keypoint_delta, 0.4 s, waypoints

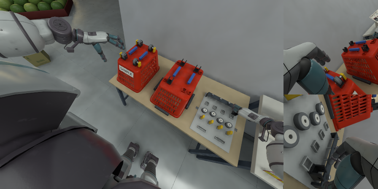R 796 733 255, 48 72 49, -72 1 69, 50, tips 21 23 153, 30 93 155, 6 94 154. L -179 392 517, 40 91 14, -85 42 -32, 119, tips 21 14 152, 30 -130 154, 6 -130 154. Base. Camera 809, 0 87 49, 100 0 0

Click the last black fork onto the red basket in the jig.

R501528501503501497496501504t500500500i500500500m500500500 L500500500499500500500501501i500500500m500500500 B500499500
